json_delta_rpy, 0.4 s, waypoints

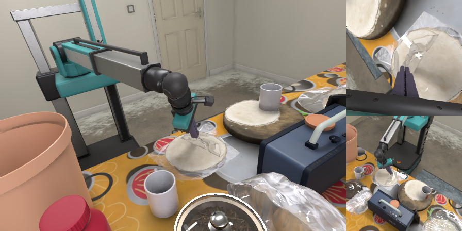R 781 301 792, -26 33 -91, 56 -71 -42, 2. Camera 1330 -21 1246, -79 35 -50, 47 87 -12

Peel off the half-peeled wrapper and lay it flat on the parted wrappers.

{"arm": {"position": {"x": 3.9, "y": -6.7, "z": 5.3}, "rotation": {"roll": 0.4, "pitch": 0.5, "yaw": -2.4}, "grip": 0.00}}
